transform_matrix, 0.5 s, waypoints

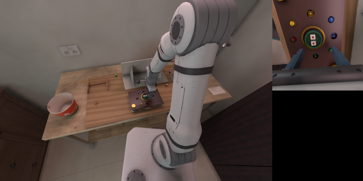R 437 97 916, 0 0 -100, 95 31 1, 73. Base. Head 5 54. Camera -5 157 1543, 59 5 -81, 8 -100 0
matrix: -0.305 0.952 0.004 0.437 0.952 0.305 0.004 0.097 0.003 0.005 -1.000 0.916; gripper: 0.073
base: 0.000 0.000 0.000
head: 0.083 0.943

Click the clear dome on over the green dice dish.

matrix: 0.126 0.992 -0.001 0.538 0.992 -0.126 0.000 -0.054 0.000 -0.001 -1.000 0.928
head: 0.082 0.943
